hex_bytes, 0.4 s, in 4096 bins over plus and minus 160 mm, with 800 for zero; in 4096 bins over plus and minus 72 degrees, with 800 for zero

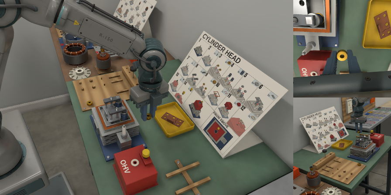R 32 521 509, 1 100 0, 85 -1 53, 21. Base. Camera 1454, 3 66 75, 100 -5 0

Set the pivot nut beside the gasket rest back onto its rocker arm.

AD254E6087FD80365EEB7800800800
